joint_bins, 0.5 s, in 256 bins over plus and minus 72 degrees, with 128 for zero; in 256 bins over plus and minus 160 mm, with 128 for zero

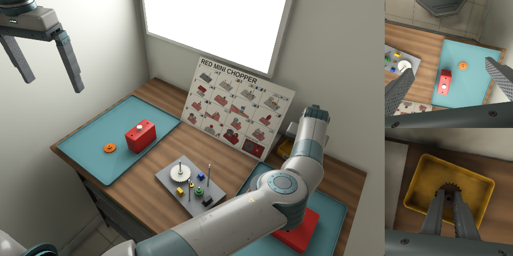R joints 94 53 -106 43 -82 64 7, 764 -689 42, 32 -11 -94, -31 -95 0, 17. L joints 135 15 -84 89 -45 105 -97, 436 -1 461, 0 0 -100, 0 100 0, 128. Torso joints 653. Camera 48 -456 803, 68 19 -71, 27 -96 0

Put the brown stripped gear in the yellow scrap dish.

127 128 128 127 128 127 128 16 128 128 128 128 128 128 128 255 128
